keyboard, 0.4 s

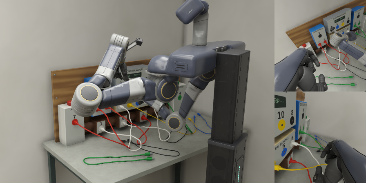R 55 560 1847, 0 86 52, 84 -27 46, 13, tips 17 27 106, 17 67 107, 6 44 74, -10 40 66, -22 39 60. L -57 341 1444, 28 94 20, 51 3 -86, 13, tips 17 -27 106, 17 -67 108, 6 -43 74, -10 -40 66, -21 -39 60. Base. Camera 769, 0 26 97, 100 -1 0

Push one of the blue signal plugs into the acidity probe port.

R> d2 w2 x1 L> d3 w2 B -40 -65 -7.4
